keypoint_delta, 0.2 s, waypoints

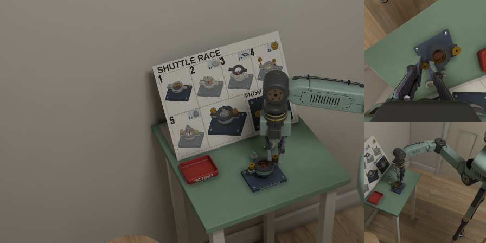R 156 1226 1279, 0 100 0, -99 0 15, 15. Base. Camera 1304, -6 64 76, 100 9 0

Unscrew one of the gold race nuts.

R500500499492500513509500485 B500500500
